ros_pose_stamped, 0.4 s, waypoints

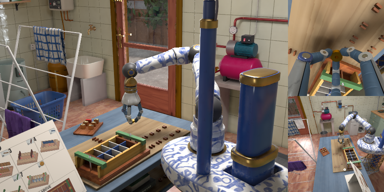R 473 84 111, 1 0 -100, -98 -18 -1, 20, tips 0 -17 145, 17 9 146, -15 9 145. Base. Camera -812 1000 785, 75 -58 -33, -62 -78 -2
pose: {position: {x: 0.4733, y: 0.0841, z: 0.1107}, orientation: {x: -0.769, y: 0.639, z: -0.002, w: 0.003}}
gripper: {position: 0.0200}
thumb: {thumb_x: 0.0000, thumb_y: -0.0174, thumb_z: 0.1454}
index: {index_x: 0.0166, index_y: 0.0093, index_z: 0.1459}
middle: {middle_x: -0.0154, middle_y: 0.0087, middle_z: 0.1455}
base: {forward: 0.0000, left: 0.0000, turn_left: 0.000}

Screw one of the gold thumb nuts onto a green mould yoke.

pose: {position: {x: 0.3994, y: 0.1453, z: 0.1300}, orientation: {x: -0.852, y: 0.523, z: 0.004, w: 0.002}}
gripper: {position: 0.0051}
thumb: {thumb_x: 0.0000, thumb_y: -0.0064, thumb_z: 0.1404}
index: {index_x: 0.0006, index_y: 0.0003, index_z: 0.1369}
middle: {middle_x: -0.0004, middle_y: 0.0027, middle_z: 0.1385}
base: {forward: 0.0002, left: -0.0007, turn_left: 0.000}
